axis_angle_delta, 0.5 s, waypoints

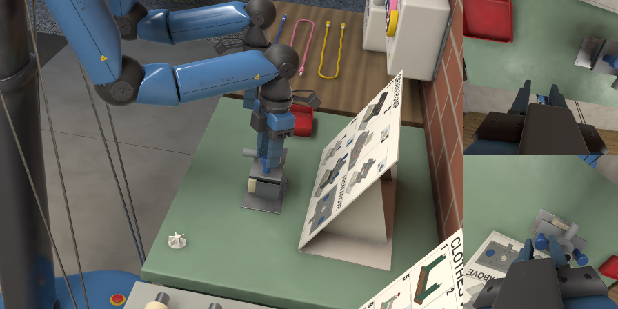R 496 -19 973, -1 0 -100, -61 79 0, 33. L 419 218 983, 0 0 -100, 0 -100 0, 40. Base. Camera 580 -1199 1717, -12 84 -53, 98 19 8

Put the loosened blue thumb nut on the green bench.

right position: 0.0 0.0 0.2; rotation: 0.01 -0.01 1.00 52.1; gripper: 1.6
left position: 0.0 0.0 0.0; rotation: 0.14 0.88 0.45 0.1
base: 0.0 0.0 0.0
